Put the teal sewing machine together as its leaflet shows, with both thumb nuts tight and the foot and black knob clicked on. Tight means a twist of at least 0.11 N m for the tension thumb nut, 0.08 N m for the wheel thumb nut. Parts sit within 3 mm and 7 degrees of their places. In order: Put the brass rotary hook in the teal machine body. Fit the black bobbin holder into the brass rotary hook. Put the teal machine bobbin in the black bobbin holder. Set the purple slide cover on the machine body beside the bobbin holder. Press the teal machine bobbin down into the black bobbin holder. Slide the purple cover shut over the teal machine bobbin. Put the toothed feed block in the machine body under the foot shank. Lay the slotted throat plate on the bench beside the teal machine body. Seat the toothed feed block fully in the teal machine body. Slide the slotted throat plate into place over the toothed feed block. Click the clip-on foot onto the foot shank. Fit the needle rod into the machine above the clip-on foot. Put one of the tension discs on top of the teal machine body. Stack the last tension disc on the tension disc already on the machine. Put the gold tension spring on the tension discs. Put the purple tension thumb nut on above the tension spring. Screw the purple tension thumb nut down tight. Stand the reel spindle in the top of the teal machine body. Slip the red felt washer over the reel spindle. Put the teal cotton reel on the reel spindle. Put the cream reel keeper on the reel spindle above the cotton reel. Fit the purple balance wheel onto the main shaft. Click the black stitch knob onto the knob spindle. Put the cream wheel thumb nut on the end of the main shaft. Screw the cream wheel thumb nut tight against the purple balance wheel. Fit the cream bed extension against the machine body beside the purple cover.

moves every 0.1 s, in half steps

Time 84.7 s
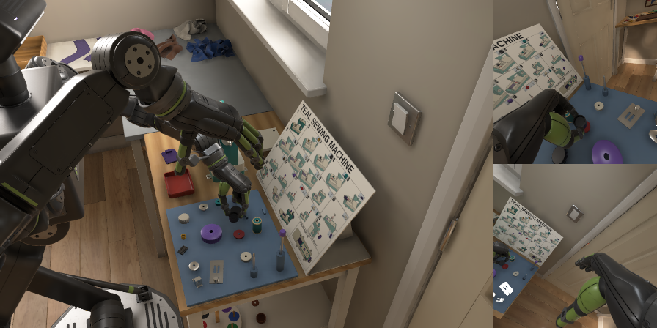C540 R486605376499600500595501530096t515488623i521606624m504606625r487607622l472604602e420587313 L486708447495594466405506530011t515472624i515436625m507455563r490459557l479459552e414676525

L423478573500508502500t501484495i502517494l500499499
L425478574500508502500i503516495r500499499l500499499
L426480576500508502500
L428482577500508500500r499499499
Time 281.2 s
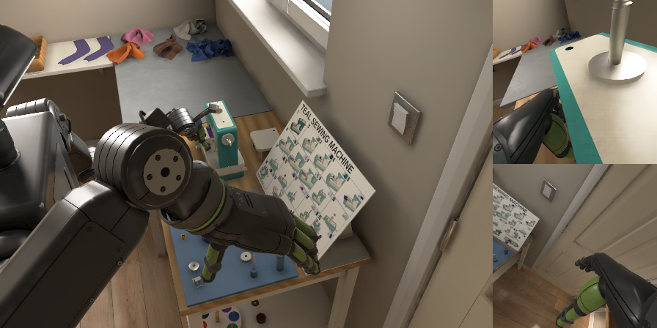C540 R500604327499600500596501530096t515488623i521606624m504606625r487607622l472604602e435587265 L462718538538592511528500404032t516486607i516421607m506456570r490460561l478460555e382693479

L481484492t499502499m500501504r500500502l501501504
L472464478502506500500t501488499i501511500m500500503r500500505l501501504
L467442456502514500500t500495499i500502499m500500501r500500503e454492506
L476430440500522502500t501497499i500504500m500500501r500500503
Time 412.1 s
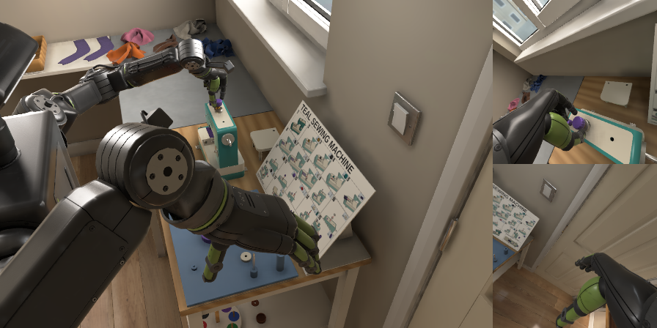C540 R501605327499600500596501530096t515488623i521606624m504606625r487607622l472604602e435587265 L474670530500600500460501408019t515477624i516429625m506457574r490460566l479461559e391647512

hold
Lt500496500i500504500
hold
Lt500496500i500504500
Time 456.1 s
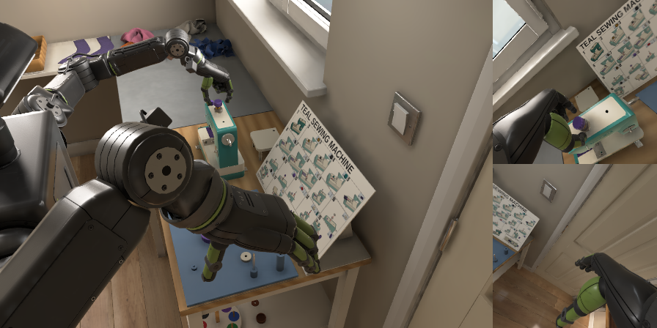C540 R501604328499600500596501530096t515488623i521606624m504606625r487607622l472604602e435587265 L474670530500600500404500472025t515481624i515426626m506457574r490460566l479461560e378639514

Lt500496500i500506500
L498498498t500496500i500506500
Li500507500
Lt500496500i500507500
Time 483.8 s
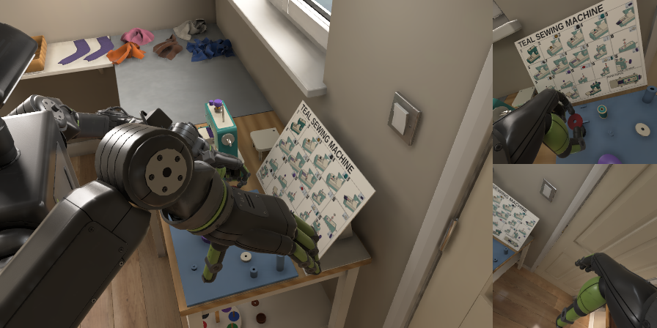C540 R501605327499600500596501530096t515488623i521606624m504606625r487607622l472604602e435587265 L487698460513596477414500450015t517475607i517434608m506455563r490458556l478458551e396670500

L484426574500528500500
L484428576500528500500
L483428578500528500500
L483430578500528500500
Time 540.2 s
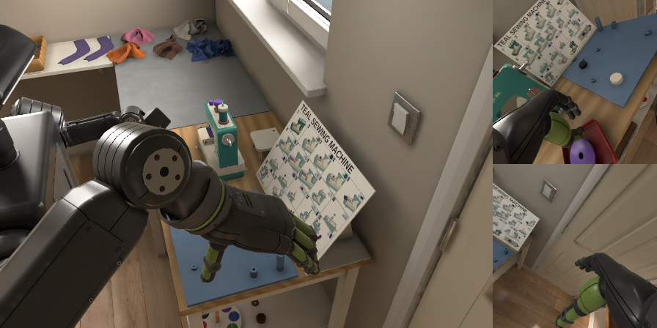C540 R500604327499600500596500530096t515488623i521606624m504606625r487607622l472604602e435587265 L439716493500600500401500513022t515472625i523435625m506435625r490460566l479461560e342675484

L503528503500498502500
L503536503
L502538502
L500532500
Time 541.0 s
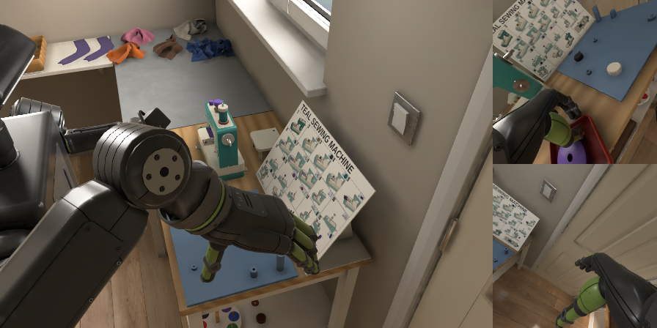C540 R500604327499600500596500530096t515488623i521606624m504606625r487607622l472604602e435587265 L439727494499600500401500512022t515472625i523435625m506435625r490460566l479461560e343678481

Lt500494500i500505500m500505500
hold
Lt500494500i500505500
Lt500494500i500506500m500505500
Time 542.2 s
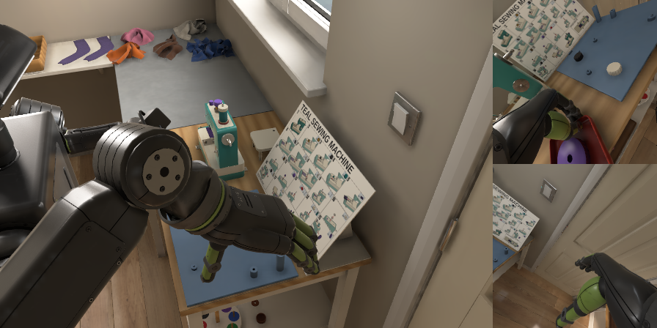C540 R500604327499600500596500530096t515488623i521606624m504606625r487607622l472604602e435587265 L439727494499600500401499512000t515460624i524446626m506446625r490460564l479461559e343678481

Lr500500497
L502498500500498500500t501487496i498507498r500500497l501499497
L510498502500490500500t501488496r500500497
L518498502500484500500r500500497l500500498
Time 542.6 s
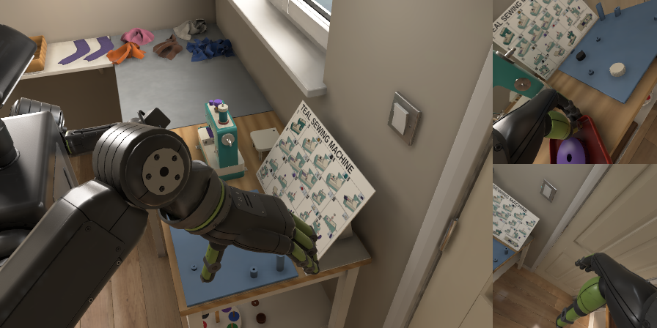C540 R500604327499600500596500530096t515488623i521606624m504606625r487607622l472604602e435587265 L441727494499600500400500507000t515460625i524447626m507446625r490460561l479460555e344679481

L522500501500480500500r500500497l500500498
L524498501500476500500
L524498501500476500500r500499497l500499498
L524498503500478500500
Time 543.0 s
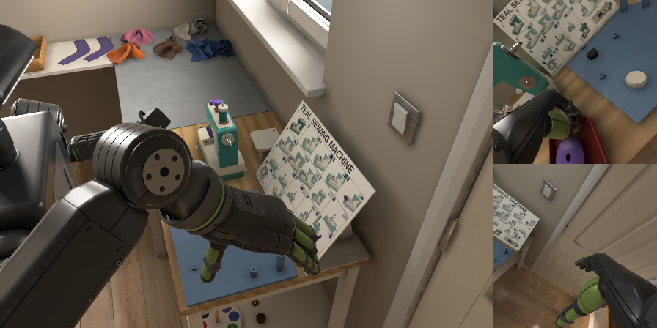C540 R500604327499600500596500530096t515488623i521606624m504606625r487607622l472604602e435587265 L446727494500600499401499490000t515460625i524447626m507445625r490459558l479460553e348684478

L524498503500478500500
L522500501500476500500r499499499l500499499
L522498501502478500500
L520498500502480500500
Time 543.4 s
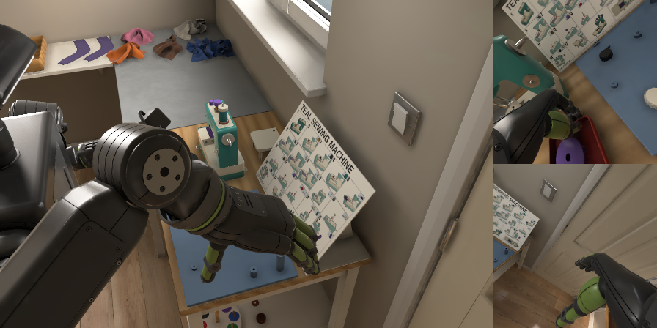C540 R500604327499600500596500530096t515488623i521606624m504606625r487607622l472604602e435587265 L451727495499600499404499474000t515460625i524447626m507445625r490458557l478459552e354689475

L512498501500488500500t502488495r500499499l500499499
hold
hold
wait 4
Lt501494498i499503499m499503499
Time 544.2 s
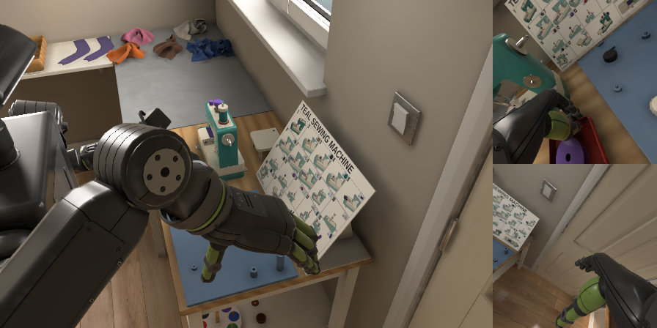C540 R500604327499600500596500530096t515488623i521606624m504606625r487607622l472604602e435587265 L452726495500600499405499470000t515460624i524447626m507445625r490458556l478458551e356691474

Lt500499500i500500501m500501500
Lt500502500i500498500m500498500
Lt500504500i500494501m501496500
Lt500510500i500488499m500489500r500501502l500501501
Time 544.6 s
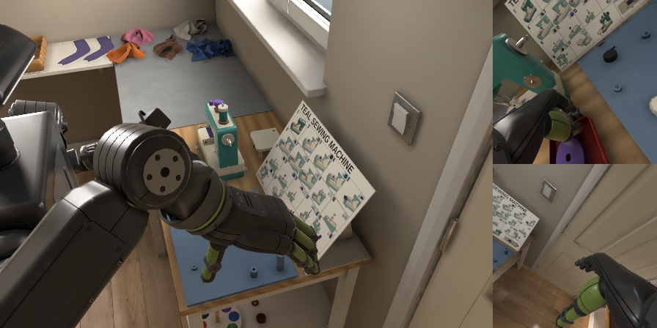C540 R500604327499600500596500530096t515488623i521606624m504606625r487607622l472604602e435587265 L452726495500600499405499470005t515463624i524443627m507443625r490458556l478458551e356691474

Lm500491500r500503503l501502504
Lt500506500i500494499m499495500r500502506l500501503
Lr500501504l501502505
Lr500500503l500500503
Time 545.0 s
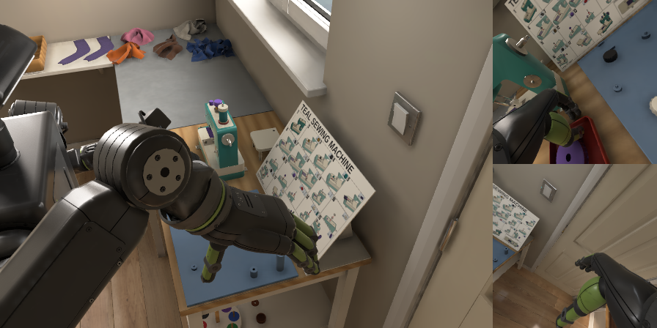C540 R500604327499600500596500530096t515488623i521606624m504606625r487607622l472604602e435587265 L452726495500600499405499470020t515470624i524435626m506435625r490460561l478459555e356691474

Lr500500502l500500503
L500490500r500500502l500500502
L500472500r500500502
L498460502500506500500r500500502
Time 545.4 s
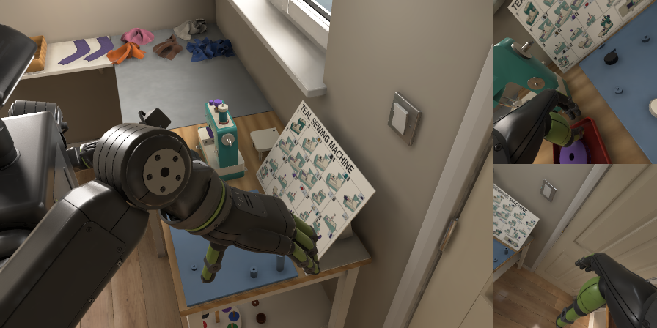C540 R500604327499600500596500530096t515488623i521606624m504606625r487607622l472604602e435587265 L452723495500600499404499471020t515471624i524435626m506436625r490460564l478460558e356690475

L495460503500518500500r500500502l500500501
L491468504500528500500t500512500i500489500m500488500r500500502
L487480505500532500500t500523500i500480500m500480500
L485488505500534500500i500479500m500480500l501501501e484472525
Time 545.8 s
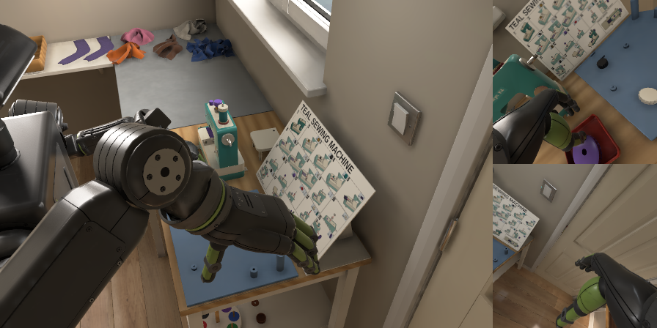C540 R500604327499600500596500530096t515488623i521606624m504606625r487607622l472604602e435587265 L449717496499600500400499491048t515485625i524422626m506422625r490460566l478460559e353684482

L485492505498534500500m500487500e487474522
L482494506498534500500e489472522
L482494506500536500500
L482494506500536500500m500499500
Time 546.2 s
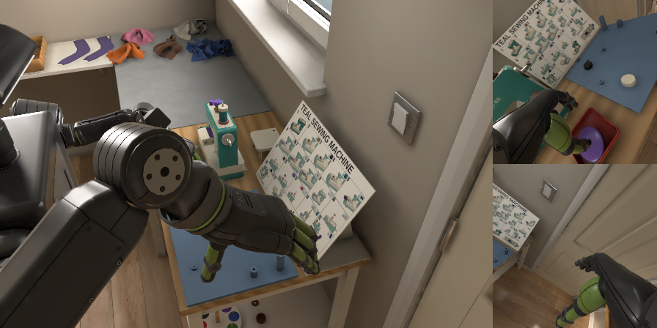C540 R500604327499600500596500530096t515488623i521606624m504606625r487607622l472604602e435587265 L446716497500600500402500518065t515494624i524413626m506413625r490460566l479461560e351678487

L482496506500534500500
L483498504500534500500
L483498504500536500500
L482498506500536500500
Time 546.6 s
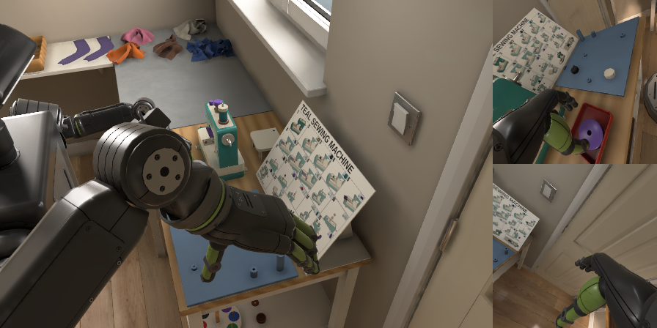C540 R500604327499600500596500530096t515488623i521606624m504606625r487607622l472604602e435587265 L442715498500600500409500540066t515494624i524413626m506413625r490460566l479461560e350673491

L482500506500534500500
L485502505500534500500
L487504503500534502500
L489508504500528502500
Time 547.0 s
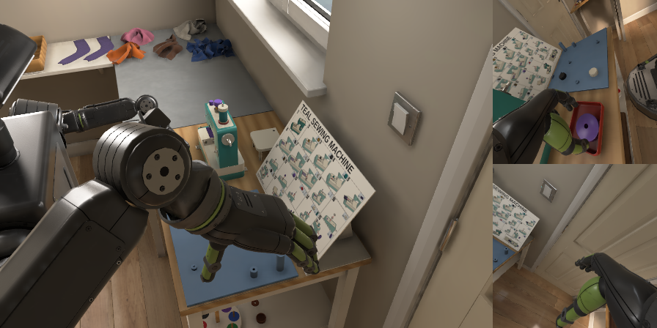C540 R500604327499600500596500530096t515488623i521606624m504606625r487607622l472604602e435587265 L438716499500600500424499565066t515494624i524413626m506413625r490460566l479461560e352670494

L493512503500520500500
L496510501500514500500
L498504500
hold
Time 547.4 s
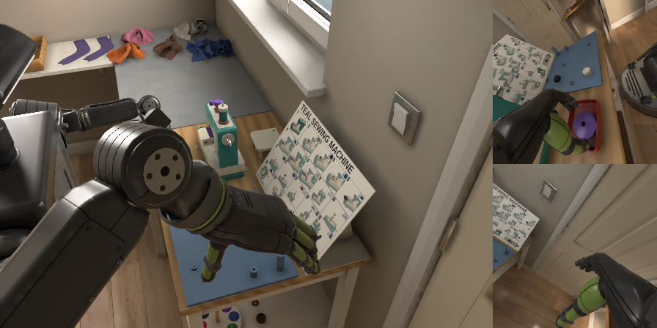C540 R500604327499600500596500530096t515488623i521606624m504606625r487607622l472604602e435587265 L438718499500600501429499571066t515494624i524413626m506413625r490460566l479461560e353670495

hold
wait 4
L500506500
L500514500
L502518500
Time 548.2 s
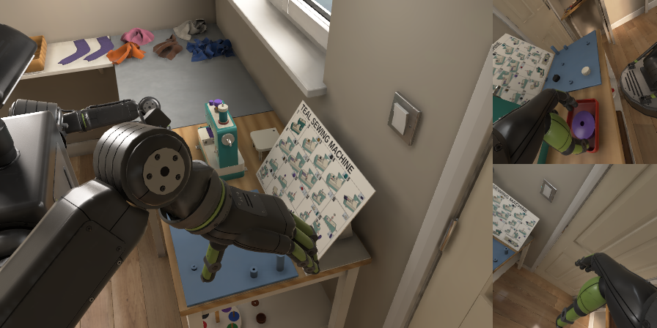C540 R500604327499600500596500530096t515488623i521606624m504606625r487607622l472604602e435587265 L437720499499600500429499571066t515494624i524413626m506413625r490460566l479461560e353670495

L502518500
L500510498
hold
hold
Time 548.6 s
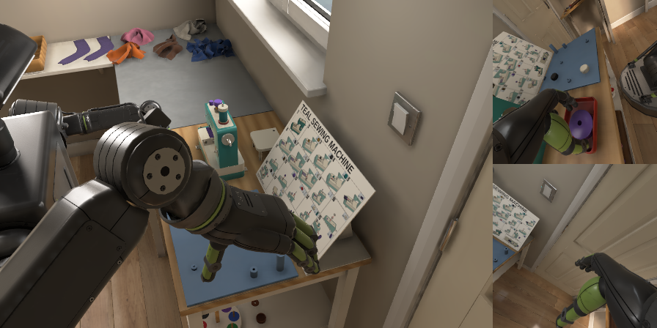C540 R500604327499600500596500530096t515488623i521606624m504606625r487607622l472604602e435587265 L438722499499600501429499571066t515494624i524413626m506413625r490460566l479461560e354671494

L500498500
L500500500
L500504500
L500508500
L500508500
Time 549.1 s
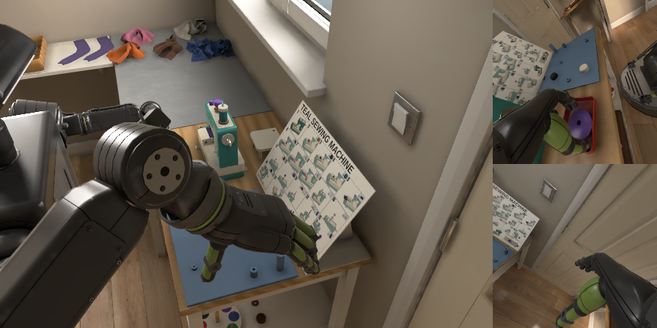C540 R500604327499600500596500530096t515488623i521606624m504606625r487607622l472604602e435587265 L438723499499600500429499571066t515494624i524413626m506413625r490460566l479461560e354672494

L500508500
L500510500
L500510500
L500510500
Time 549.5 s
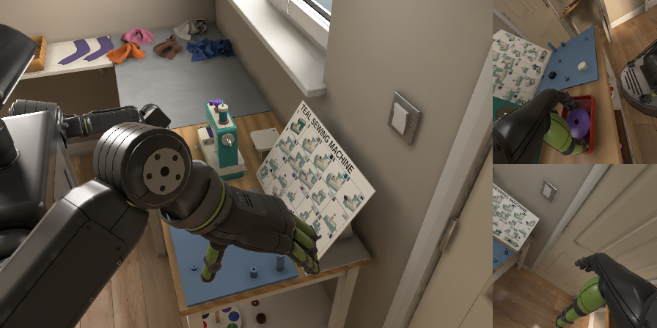C540 R500604327499600500596500530096t515488623i521606624m504606625r487607622l472604602e435587265 L438726499499600500429499571066t515494624i524413626m506413625r490460566l479461560e354673493

L500508500
L500504500
hold
hold
Lt500495500i500504500m500505500
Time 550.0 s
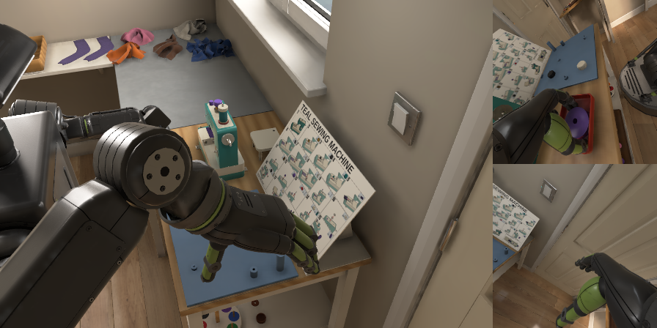C540 R500604327499600500596500530096t515488623i521606624m504606625r487607622l472604602e435587265 L438727499499600501429499571066t515494624i524413626m506413625r490460566l479461560e354673493

hold
Lm500505500
Lt500496500i500504500m500505500
Lt500496500i500504500m500505500
Lt500501500i500505500m500502500
Li500505500m500499500
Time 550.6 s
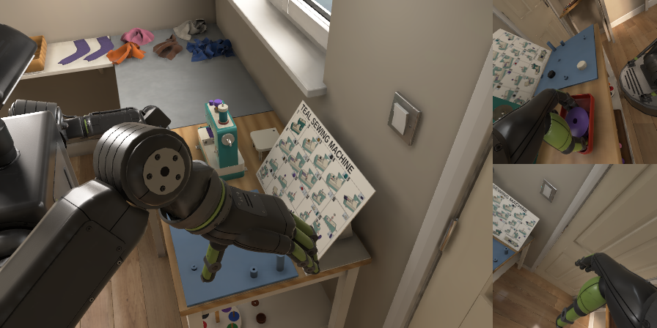C540 R500604327499600500596500530096t515488623i521606624m504606625r487607622l472604602e435587265 L438727499500600500429499571054t515489625i524419626m506419626r490460566l479461560e354673493

Lt500499500i500500499m500501500
Lt501488499i499503499m500505499r500499499l500500499
Lt501478497i499507499m500510498r500500497l500500497
Lt502473496i499512499m500513497l501500497
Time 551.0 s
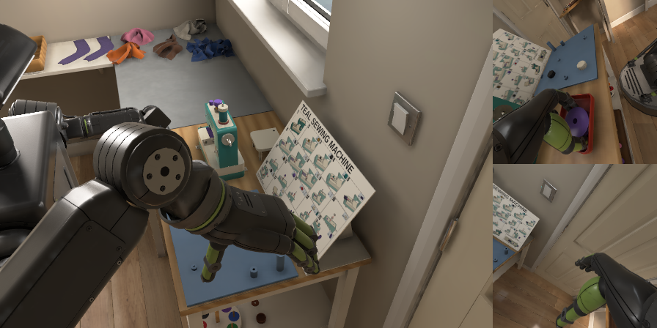C540 R500604327499600500596500530096t515488623i521606624m504606625r487607622l472604602e435587265 L438727499499600501429499571052t515487624i524420625m506420625r490460565l479461559e354673493

L500496500t501476496r500500497
L500492500t502475495i499514498m500515496r500500497l501499497
L500488500
L500482500r500500497
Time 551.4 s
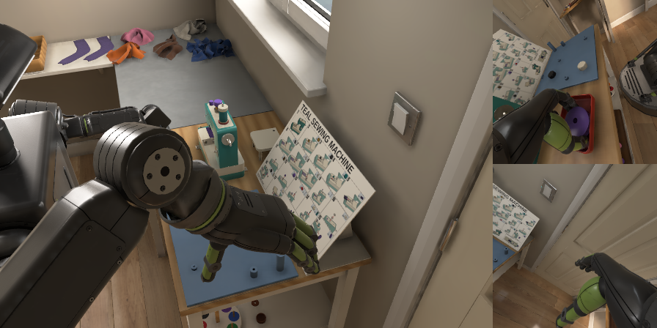C540 R500604327499600500596500530096t515488623i521606624m504606625r487607622l472604602e435587265 L438726499499600501429499571051t515487624i524421625m506421625r490460561l479460555e354673493

L500476498m500514497r500500497l500500498
L500472498
L500474500r500499497l500500498
L500478500
